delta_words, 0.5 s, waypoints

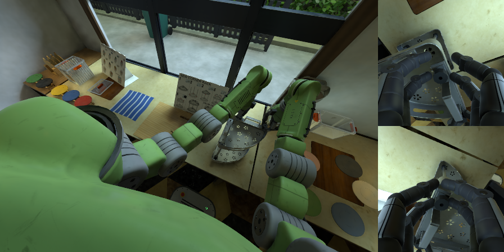R 435 588 367, 0 100 1, -6 1 -100, 2, tips 19 -9 144, 18 8 143, -18 18 147, -18 -17 147. L 285 587 443, 0 100 0, 77 0 64, 29, tips 18 23 147, 18 -22 147, -18 -22 146, -18 23 147. Base. Camera 907, 0 85 53, 100 0 0

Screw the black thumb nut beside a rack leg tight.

R left 11 near 15 cw 63 open 8t500495501i500506502m500493498r500504498 L left 6 near 18 ccw 63 close 9t500495500i500505500m500505500r500495500 B500500500
